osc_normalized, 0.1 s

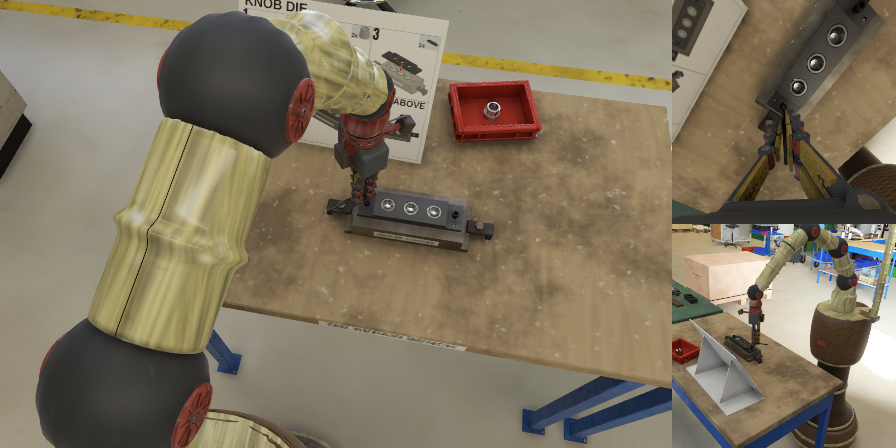R 623 -152 100, -1 2 -100, -82 -57 0, 5. Base. Camera 89 -196 968, 47 8 -88, 13 -99 -2

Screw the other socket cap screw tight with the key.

[-0.003, -0.060, 0.027, -0.008, 0.007, -0.040, 1.00, 0.000, 0.000, 0.000]
